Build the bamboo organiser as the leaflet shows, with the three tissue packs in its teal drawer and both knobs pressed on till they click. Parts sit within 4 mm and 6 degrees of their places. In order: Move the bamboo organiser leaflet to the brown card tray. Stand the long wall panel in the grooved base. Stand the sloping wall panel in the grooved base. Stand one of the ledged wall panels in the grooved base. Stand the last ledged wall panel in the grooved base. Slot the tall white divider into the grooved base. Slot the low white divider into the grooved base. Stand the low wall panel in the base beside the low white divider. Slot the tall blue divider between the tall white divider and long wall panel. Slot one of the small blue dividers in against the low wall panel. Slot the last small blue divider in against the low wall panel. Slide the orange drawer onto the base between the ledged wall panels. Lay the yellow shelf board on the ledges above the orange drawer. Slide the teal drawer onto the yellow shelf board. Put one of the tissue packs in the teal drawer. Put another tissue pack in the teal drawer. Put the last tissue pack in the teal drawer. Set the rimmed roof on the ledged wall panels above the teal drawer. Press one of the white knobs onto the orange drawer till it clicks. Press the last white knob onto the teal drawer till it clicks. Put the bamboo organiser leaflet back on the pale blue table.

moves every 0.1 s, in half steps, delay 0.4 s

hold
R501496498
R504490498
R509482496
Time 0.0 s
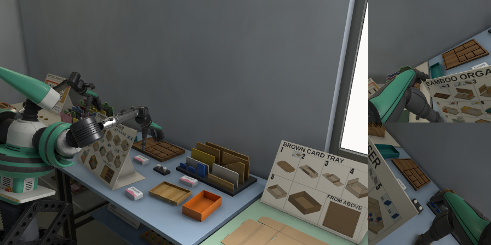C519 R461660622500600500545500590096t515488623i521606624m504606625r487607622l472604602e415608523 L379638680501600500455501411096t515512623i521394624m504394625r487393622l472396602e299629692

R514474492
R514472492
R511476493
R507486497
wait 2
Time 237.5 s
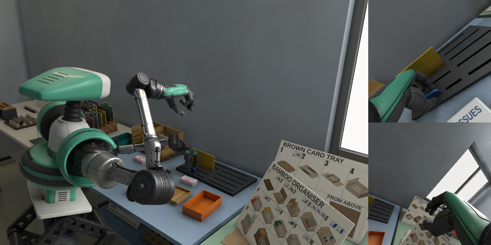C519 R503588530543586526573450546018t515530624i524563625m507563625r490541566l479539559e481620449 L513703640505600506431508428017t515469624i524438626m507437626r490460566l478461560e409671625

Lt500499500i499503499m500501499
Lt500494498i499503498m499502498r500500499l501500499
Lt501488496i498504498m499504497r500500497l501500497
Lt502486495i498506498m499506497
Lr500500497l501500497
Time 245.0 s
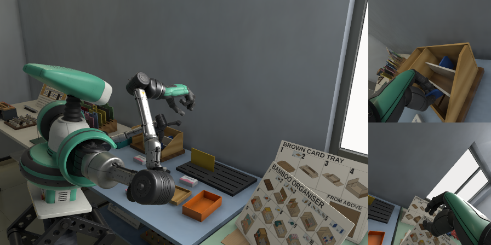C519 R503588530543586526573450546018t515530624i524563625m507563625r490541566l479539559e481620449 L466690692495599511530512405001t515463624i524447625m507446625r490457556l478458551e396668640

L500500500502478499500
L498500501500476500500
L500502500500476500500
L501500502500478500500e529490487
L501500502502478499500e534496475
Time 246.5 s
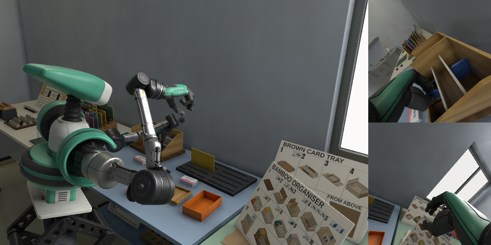C519 R503588530543586526573450546018t515530624i524563625m507563625r490541566l479539559e481620449 L466693692492599508573511433001t515463624i524447625m506446625r490457556l478458551e414661631

L500508500
L500506500
hold
hold
hold
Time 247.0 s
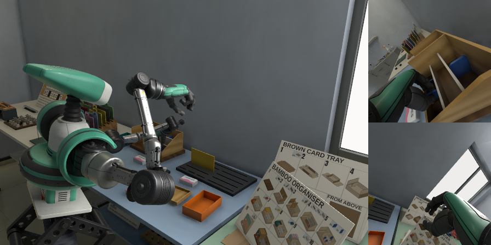C519 R503588530543586526573450546018t515530624i524563625m507563625r490541566l479539559e481620449 L466696692492599509573512433001t515463624i524447625m506446625r490457556l478458551e414662630

hold
hold
hold
L499500498
L500500496501500497500
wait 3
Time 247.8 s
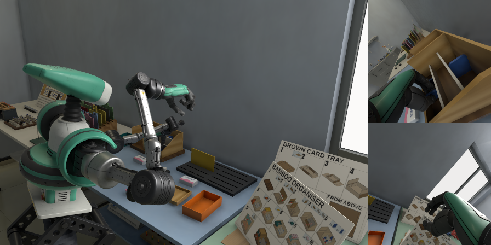C519 R503588530543586526573450546018t515530624i524563625m507563625r490541566l479539559e481620449 L466697692492599509573512433001t515463624i524447625m506446625r490457556l478458551e413662630

L500502500
hold
hold
hold
hold
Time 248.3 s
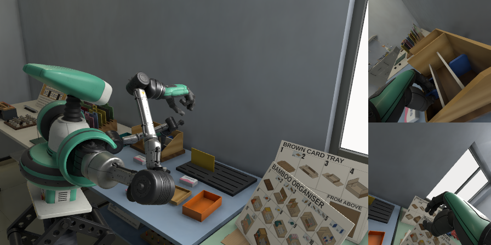C519 R503588530543586526573450546018t515530624i524563625m507563625r490541566l479539559e481620449 L466697691494599509573511433001t515463624i524447625m506446625r490457556l478458551e413663630

hold
L499500498498502501500
Li497508497m500505498
L499502498
hold
L500504500
L500504500
L500504500
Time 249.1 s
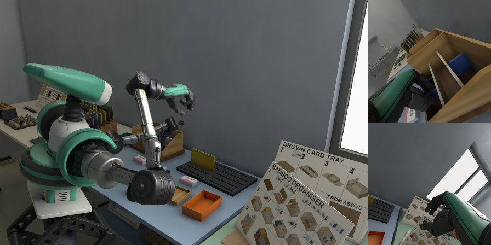C519 R503588530543586526573450546018t515530624i524563625m507563625r490541566l479539559e481620449 L466697691493599508573511432001t515463624i524447625m506446625r490457556l478458551e413663630

L500506500498500501500
L500508500495500503500
L500500500500500500500
hold
Lt502487496
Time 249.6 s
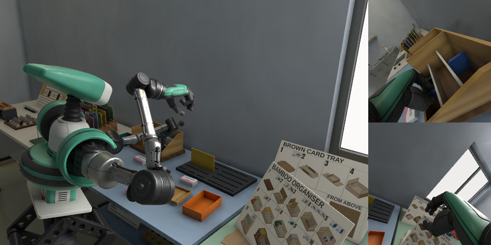C519 R503588530543586526573450546018t515530624i524563625m507563625r490541566l479539559e481620449 L466698691493599508573511432001t515463624i523447626m506446625r490457556l478458551e413664629

hold
hold
hold
hold
hold
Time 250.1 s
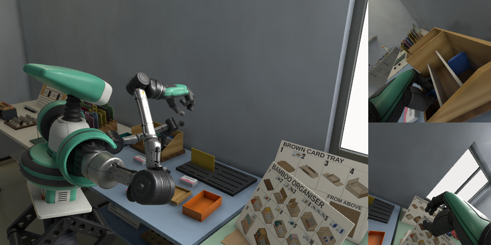C519 R503588530543586526573450546018t515530624i524563625m507563625r490541566l479539559e481620449 L466698691493599508573511432001t515463624i523447626m506446626r490457556l478458551e413663629

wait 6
L498500501
L498502501
L497502502
Lt501487496i499508497
hold
L498500501
hold
L498500504
hold
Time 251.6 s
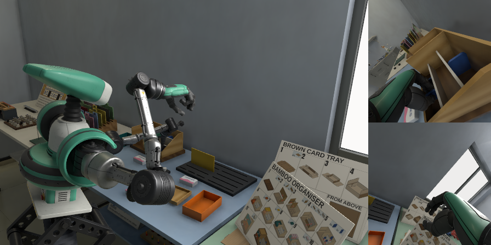C519 R503588530543586526573450546018t515530624i524563625m507563625r490541566l479539559e481620449 L466698691493599508573511432001t515462624i523446626m506446626r490457556l478458551e413664630

L498500501
L498502501
hold
hold
hold
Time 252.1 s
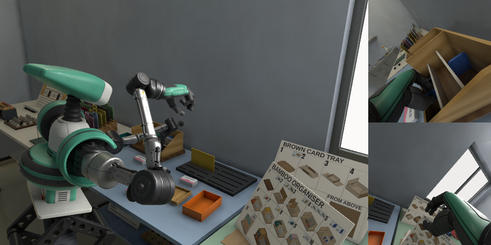C519 R503588530543586526573450546018t515530624i524563625m507563625r490541566l479539559e481620449 L465698692493599508573511432001t515462624i524447626m506446626r490457556l478458551e413664630

L500502500
hold
hold
hold
hold
L500502500
